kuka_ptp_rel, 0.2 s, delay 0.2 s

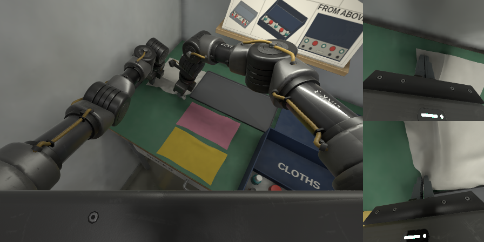R joints 76 -3 -100 46 -60 -1 79, 631 5 15, 12 21 -97, 87 -49 0, 5. L joints 55 -6 -26 34 -13 -84 94, 710 146 15, 15 24 -96, 87 -50 1, 0. Torso joints 769. Base. Head 0 60. Camera 117 -1 648, 50 0 -87, 0 -100 0

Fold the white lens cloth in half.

R: PTP_REL {A1 0.01, A2 0.18, A3 0.07, A4 0.34, A5 0.00, A6 -0.14, A7 0.10}
R: GRIP(6.7)
L: PTP_REL {A1 0.45, A2 -0.39, A3 2.50, A4 0.27, A5 -0.68, A6 -1.19, A7 -0.63}
L: GRIP(24.0)
